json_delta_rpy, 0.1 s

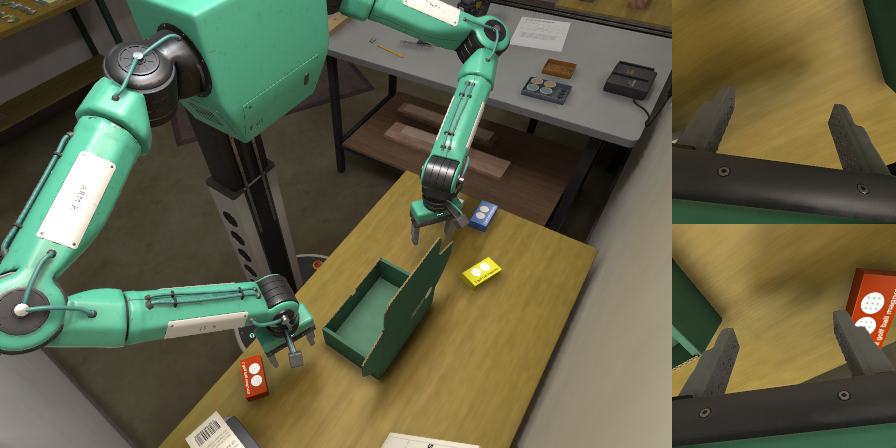R 385 -331 966, 1 0 -100, -34 -94 0, 78. L 472 107 975, -1 -1 -100, -60 -80 1, 78. Base. Camera 758 -548 1843, -45 48 -76, 79 61 -8

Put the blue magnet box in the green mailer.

{"right": {"position": {"x": -16.1, "y": -14.1, "z": -4.3}, "rotation": {"roll": 0.1, "pitch": 0.2, "yaw": -2.5}}, "left": {"position": {"x": 4.8, "y": 22.7, "z": -2.2}, "rotation": {"roll": -0.1, "pitch": 0.1, "yaw": -4.4}}}
